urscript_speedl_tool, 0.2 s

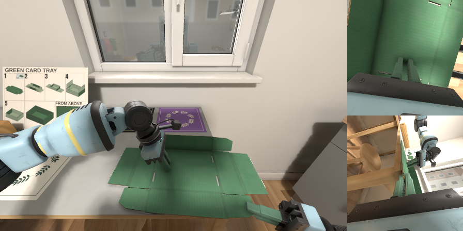R 202 391 167, -94 1 34, -1 -100 0, 5. L -24 377 300, 35 94 -2, -6 1 -100, 14. Base. Head 0 31. Camera 1175, 0 52 85, 100 0 0

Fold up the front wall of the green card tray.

speedl(in_tool([0.000, 0.000, 0.000, 0.00, 0.00, 0.00]), a=5) # right
rq_move(238) # right
speedl(in_tool([0.000, 0.000, 0.000, 0.00, 0.00, 0.00]), a=5) # left
rq_move(224) # left
set_base([0.000, 0.000, 0.00])
set_head([0.00, 0.00])
